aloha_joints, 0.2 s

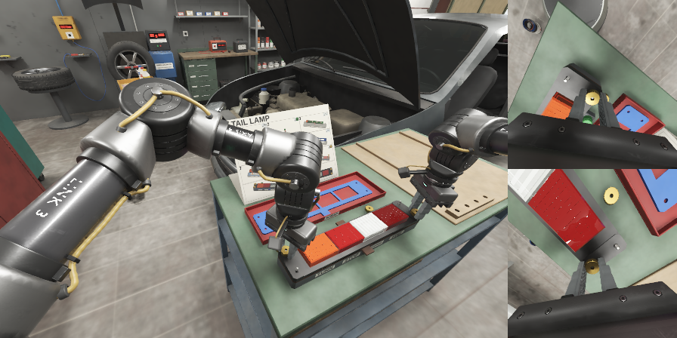R joints 107 29 -136 57 -65 33 -155, 645 -429 67, 0 0 -100, 100 8 0, 23. L joints 105 -6 -107 94 -70 14 154, 465 -33 66, 0 0 -100, 58 81 0, 23. Torso joints 764. Base. Camera 137 10 555, 80 10 -59, 12 -99 0
[1.839, -0.097, -1.876, 1.634, -1.222, 0.246, 2.681, 0.21, 1.867, 0.508, -2.382, 0.996, -1.128, 0.570, -2.708, 0.21, 0.764, 0.000, 0.000, 0.000]

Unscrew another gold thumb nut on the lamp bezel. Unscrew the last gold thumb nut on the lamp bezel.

[1.838, -0.098, -1.876, 1.633, -1.222, 0.246, 2.680, 0.31, 1.867, 0.508, -2.382, 0.995, -1.128, 0.570, -2.707, 0.34, 0.764, 0.000, 0.000, 0.000]
